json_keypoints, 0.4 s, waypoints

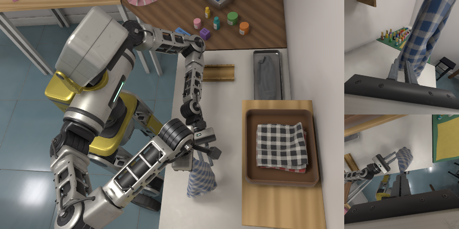R 395 -133 389, -3 10 -99, 25 -96 -10, 2. L 414 -70 155, 53 -79 -31, -83 -56 0, 16. Base. Camera 592 -376 1222, -30 38 -88, 92 34 -17
{"right": {"points": [398.8, -145.1, 508.6, 392.5, -122.9, 390.4, 398.0, -143.7, 388.2]}, "left": {"points": [350.1, 24.2, 191.4, 399.2, -80.6, 154.8, 429.0, -60.3, 154.7]}, "base": [0.0, 0.0, 0.000]}

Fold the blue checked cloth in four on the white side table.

{"right": {"points": [398.0, -144.7, 508.9, 392.1, -123.0, 390.5, 397.1, -142.6, 388.4]}, "left": {"points": [351.9, 24.9, 191.4, 402.3, -79.0, 154.8, 429.6, -60.4, 154.7]}}
